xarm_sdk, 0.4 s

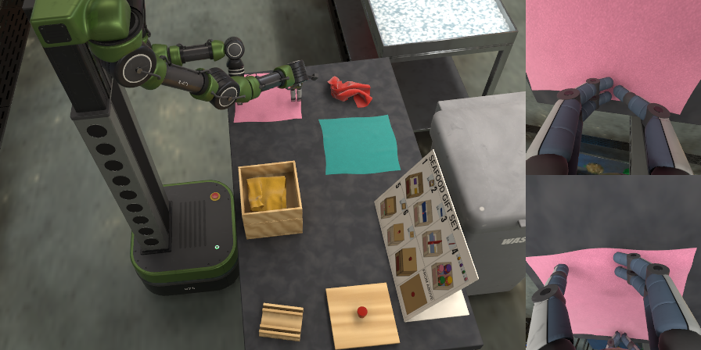R 549 194 18, 1 11 -99, -5 -99 -11, 66, tips 0 -75 146, 12 9 146, -12 8 147. L 333 205 18, 1 16 -99, -6 -99 -16, 0, tips 0 9 145, 12 -9 146, -12 -9 147. Base. Camera 404 -1271 1566, -1 58 -81, 99 -8 -7
right.set_servo_cartesian([548.7, 194.3, 18.1, -173.4, -0.3, -3.1])
right.set_gripper_position(448)
right.move_thumb(0.0, -75.0, 145.6)
right.move_index(11.5, 8.6, 146.4)
right.move_middle(-11.5, 8.4, 146.7)
left.set_servo_cartesian([332.9, 205.3, 18.0, -170.6, -0.1, -3.3])
left.set_gripper_position(3)
left.move_thumb(0.0, 8.7, 145.0)
left.move_index(11.5, -8.7, 146.5)
left.move_middle(-11.5, -9.0, 146.6)
base.move(0.0, 0.0, 0.0)

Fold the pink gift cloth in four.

right.set_gripper_position(442)
right.move_thumb(0.0, -74.3, 145.9)
right.move_index(11.5, 7.9, 146.7)
right.move_middle(-11.5, 8.6, 146.7)
left.set_servo_cartesian([332.9, 205.7, 17.2, -170.6, 0.0, -3.3])
left.set_gripper_position(191)
left.move_thumb(0.0, 9.2, 145.3)
left.move_index(11.5, -38.2, 150.9)
left.move_middle(-11.5, -38.4, 150.9)
base.move(0.2, 0.0, 0.0)
